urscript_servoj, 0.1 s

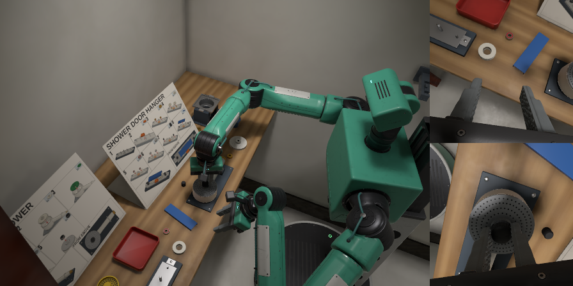R joints 90 8 -83 83 -91 97 -29, 584 71 92, 0 0 -100, 97 26 0, 25. L joints 55 52 -35 139 -125 109 61, 504 260 160, 63 1 -77, 2 -100 0, 50. Torso joints 544. Camera 472 818 1100, 8 -68 -72, -98 -17 5
servoj([1.5734, 0.1310, -1.4463, 1.4516, -1.5868, 1.6899, -0.5120]) # right
rq_move(198) # right
servoj([0.9612, 0.9024, -0.6024, 2.4331, -2.1899, 1.9022, 1.0670]) # left
rq_move(139) # left
set_torso([0.544])

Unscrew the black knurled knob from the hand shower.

servoj([1.5791, 0.1336, -1.4542, 1.4548, -1.5896, 1.6881, -1.0003]) # right
rq_move(254) # right
servoj([0.9619, 0.9012, -0.6033, 2.4328, -2.1904, 1.9032, 1.0673]) # left
